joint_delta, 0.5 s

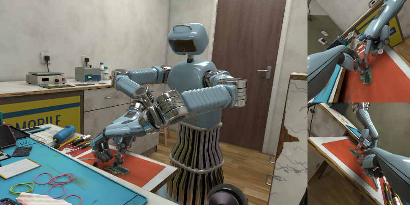R joints 103 26 -82 90 -145 58 -104, 648 197 11, 6 4 -100, 87 48 8, 0, tips 34 119 85, 32 167 127, 6 62 69, -10 58 63, -22 58 57. L joints 87 68 -68 51 141 -62 -72, 724 265 41, 2 -5 -100, -49 87 -5, 22, tips 16 -70 128, 25 -108 127, 6 -108 127, -11 -109 122, -28 -112 106. Torso joints 170. Camera 1018 796 326, -62 -76 -19, -78 62 6

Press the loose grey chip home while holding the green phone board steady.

R502497497493516500490500t500500501i499494504m500500501r501501500l501500500 L493497503498500503495501t500500500i500500500m500500500r500501500l500500500
